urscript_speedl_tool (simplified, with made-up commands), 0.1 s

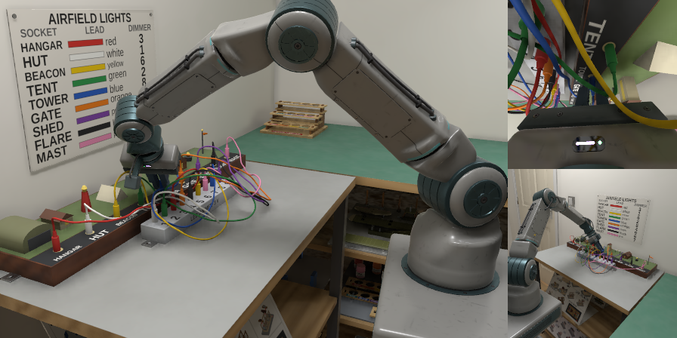R -202 365 1004, 6 78 63, -100 0 9, 11. Base. Camera 426, 0 31 95, 100 0 0

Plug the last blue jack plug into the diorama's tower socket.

speedl(in_tool([0.017, 0.000, 0.021, 0.00, 0.00, 0.00]), a=5)
rq_move(254)
set_base([0.000, 0.000, 0.00])
